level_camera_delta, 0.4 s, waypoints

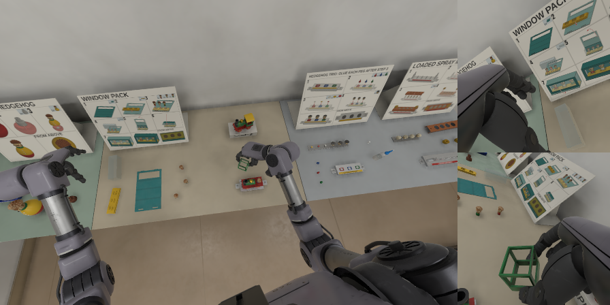R 69 752 249, -21 97 -9, -84 -13 53, 20, tips 13 22 124, 22 68 126, 5 45 63, -12 43 56, -28 40 51. L -553 632 193, 0 100 0, 36 0 -93, 96, tips 15 12 123, 26 -105 124, 5 -106 125, -16 -106 122, -40 -102 103. Base. Camera 882, 0 93 36, 100 0 0

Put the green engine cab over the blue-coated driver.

R532500474476548510485t509536487i497465484r500500500l500500500 L500500500t500500500 B500500500
